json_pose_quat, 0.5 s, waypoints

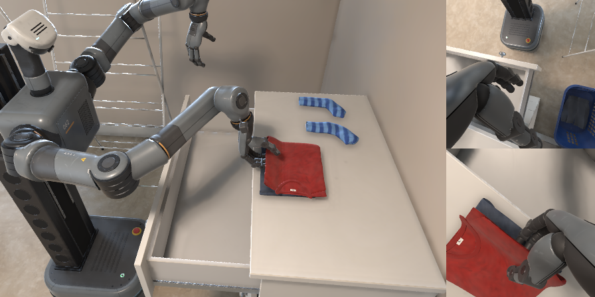R 747 -89 241, 87 0 -50, -50 0 -87, 34, tips 17 21 123, 26 73 124, 6 71 124, -15 73 121. L 496 371 351, 40 46 -79, 51 61 61, 90, tips 16 7 124, 28 -100 125, 6 -100 125, -17 -100 121. Camera 673 -822 931, -7 74 -67, 100 9 -1
{"right": {"position": [0.747, -0.089, 0.241], "rotation": [0.354, -0.614, 0.610, -0.355], "gripper": 0.034, "thumb": [0.017, 0.021, 0.123], "index": [0.026, 0.073, 0.124], "middle": [0.006, 0.071, 0.124], "ring": [-0.015, 0.073, 0.121]}, "left": {"position": [0.496, 0.371, 0.351], "rotation": [0.114, 0.324, 0.890, 0.300], "gripper": 0.090, "thumb": [0.016, 0.007, 0.124], "index": [0.028, -0.100, 0.125], "middle": [0.006, -0.100, 0.125], "ring": [-0.017, -0.100, 0.121]}}

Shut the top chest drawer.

{"right": {"position": [0.679, -0.078, 0.241], "rotation": [0.353, -0.615, 0.610, -0.354], "gripper": 0.041, "thumb": [0.017, 0.019, 0.124], "index": [0.026, 0.074, 0.125], "middle": [0.006, 0.077, 0.125], "ring": [-0.015, 0.074, 0.121]}, "left": {"gripper": 0.089, "thumb": [0.017, 0.006, 0.124], "index": [0.028, -0.099, 0.125], "middle": [0.006, -0.099, 0.125], "ring": [-0.017, -0.099, 0.121]}}
